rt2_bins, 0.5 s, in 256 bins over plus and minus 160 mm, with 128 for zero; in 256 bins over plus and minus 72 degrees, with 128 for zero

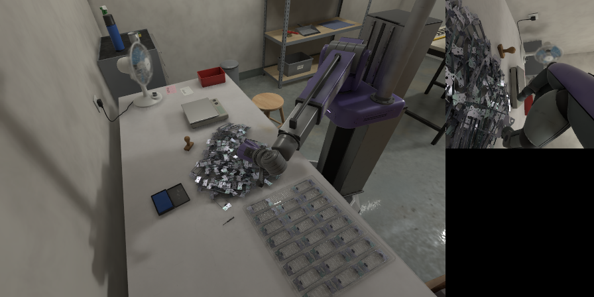R 544 179 146, -31 -61 -72, 75 -63 21, 25, tips 15 17 122, 15 77 123, 6 36 87, -8 31 78, -18 32 70. Base. Camera 753 825 819, -12 -73 -68, -97 24 -9

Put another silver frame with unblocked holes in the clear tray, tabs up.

0 127 132 113 125 126 131 207 128 129 128 128 126 128 128 129 128 127 128 128 128 128 128 128 128 128
